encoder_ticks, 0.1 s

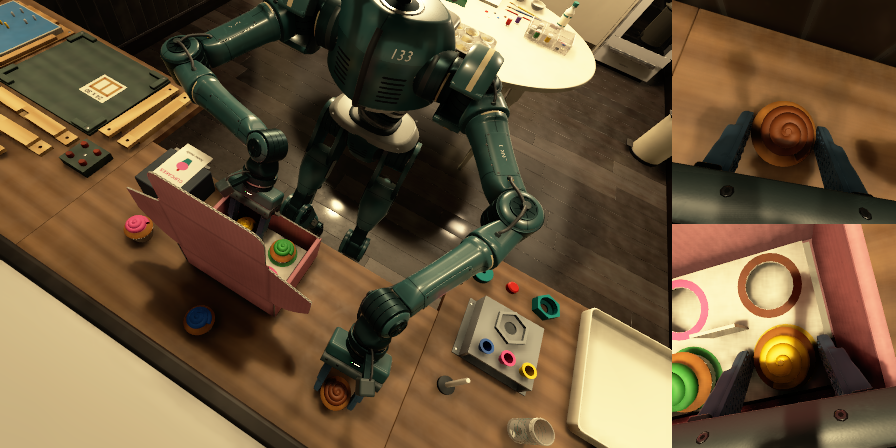R joints 79 25 -85 101 -124 86 76, 517 -53 40, 43 1 -90, 0 -100 -1, 64. L joints 84 38 -93 65 -112 55 39, 693 293 32, 55 4 -84, 7 -100 0, 59. Torso joints 398. Base. Camera 788 222 715, -51 -14 -85, -50 85 16
2943,2328,1085,3196,633,3024,2916,64,3005,2479,993,2788,772,2672,2490,59,398,0,0,2048

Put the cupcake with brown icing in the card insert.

2943,2328,1085,3196,633,3024,2916,64,3006,2479,994,2788,772,2673,2490,55,398,0,0,2048
